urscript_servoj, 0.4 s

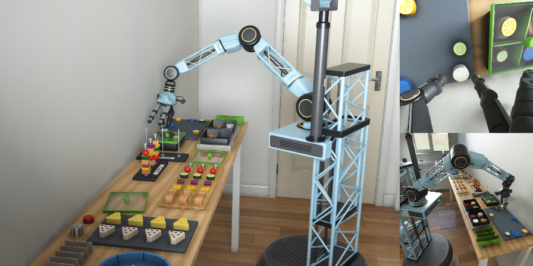R joints 6 49 39 81 -23 53 -74, 813 282 961, 3 20 -98, -30 94 18, 55, tips 0 -57 176, 30 122 159, 0 22 191, -30 124 157. Torso joints 477. Base. Camera -1100 2314 1688, 61 -75 -27, -77 -63 0
servoj([0.1084, 0.8522, 0.6735, 1.4134, -0.3978, 0.9295, -1.2892])
rq_move(162)
set_thumb([0.000, -0.057, 0.176])
set_index([0.030, 0.122, 0.159])
set_middle([0.000, 0.022, 0.191])
set_ring([-0.030, 0.124, 0.157])
set_torso([0.477])
set_base([0.000, 0.000, 0.0000])

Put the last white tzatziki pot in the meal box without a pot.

servoj([0.0965, 0.8882, 0.6552, 1.4172, -0.4130, 0.8908, -1.2854])
set_index([0.030, 0.126, 0.156])
set_ring([-0.030, 0.126, 0.156])
set_base([0.000, 0.000, 0.0002])
